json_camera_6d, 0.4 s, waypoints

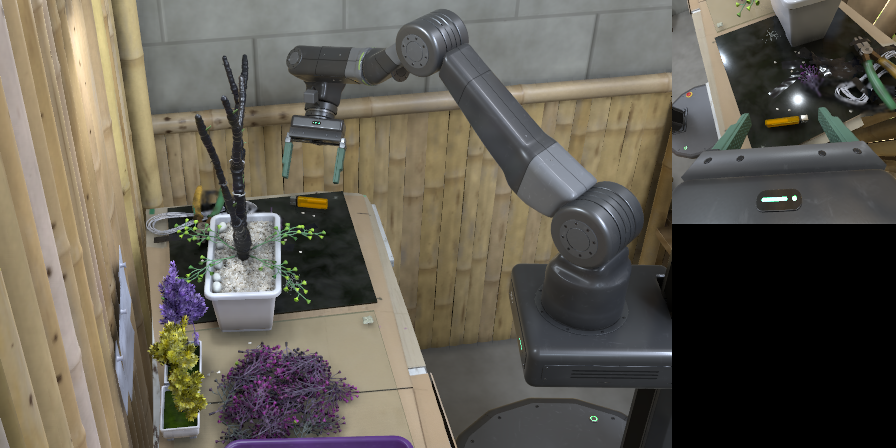R -52 -103 1983, -14 98 -16, -98 -12 16, 98. Base. Camera 1906, 0 -81 -59
{"arm": {"position": [-0.052, -0.103, 1.983], "rotation": [-0.140, -0.182, -0.973, -0.980, -0.117, 0.163], "gripper": 0.098}, "base": [0.000, 0.000, 0.000]}

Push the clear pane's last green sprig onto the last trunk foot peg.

{"arm": {"position": [-0.052, -0.095, 1.988], "rotation": [-0.138, -0.178, -0.974, -0.980, -0.119, 0.160], "gripper": 0.098}, "base": [0.000, 0.000, 0.000]}
